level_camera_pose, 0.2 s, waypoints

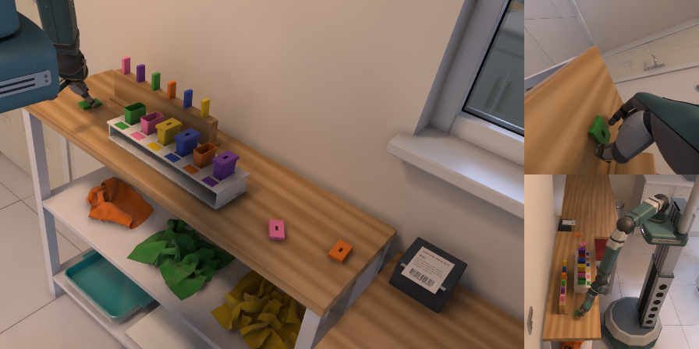R -395 711 1268, 38 87 32, -61 -3 79, 26, tips 15 19 125, 15 75 126, 7 44 73. Camera 737, 9 58 81, 99 -15 0
R401678567538587532439497579026t500500500i500500500m500500500

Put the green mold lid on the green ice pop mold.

R402675567515597520473485595048t500485500i500515500
